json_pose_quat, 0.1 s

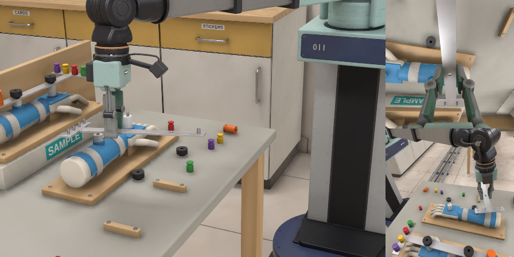R 810 -301 109, 12 2 -99, 96 24 12, 21. Camera 1678 291 516, -84 -41 -37, -43 90 -2
{"arm": {"position": [0.810, -0.301, 0.109], "rotation": [0.041, 0.617, 0.785, 0.042], "gripper": 0.021}}

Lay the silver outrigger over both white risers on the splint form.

{"arm": {"position": [0.783, -0.312, 0.113], "rotation": [0.036, 0.786, 0.617, 0.019], "gripper": 0.000}}
